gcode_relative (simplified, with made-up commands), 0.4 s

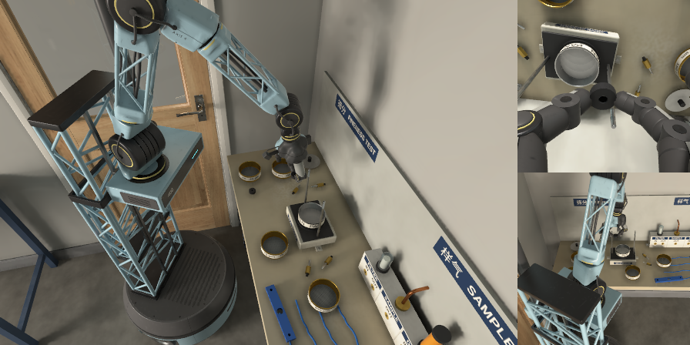R 573 136 278, 12 11 -99, -57 82 2, 22, tips 0 -25 175, 30 95 176, 0 21 178, -30 95 176. Base. Camera 689 -664 1093, -21 67 -71, 96 28 -2

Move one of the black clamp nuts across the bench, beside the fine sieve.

G91 G1 X-68.5 Y-14.5 Z-65.4 A0.0 B0.0 C0.0 S8.4
M100 (thumb) 0.0 -4.2 1.2
M100 (index) 0.0 1.0 0.2
M100 (middle) 0.0 6.2 2.1
M100 (ring) 0.0 1.1 -0.1
